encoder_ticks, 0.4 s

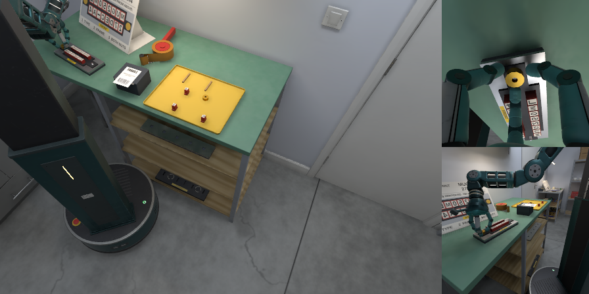R joints 12 32 59 40 -95 86, 552 -29 941, 1 -1 -100, -10 -99 1, 35, tips 0 -27 152, 22 13 152, -22 13 152. Torso joints 836. Base. Camera -836 -336 1836, 52 -22 -82, -33 -94 5
2184,2414,2723,2498,969,3026,35,0,-27,152,22,13,152,-22,13,152,836,0,0,2048

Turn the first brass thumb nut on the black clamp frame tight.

2157,2594,2369,2360,845,2548,36,0,-26,152,22,13,152,-23,13,152,836,0,0,2048
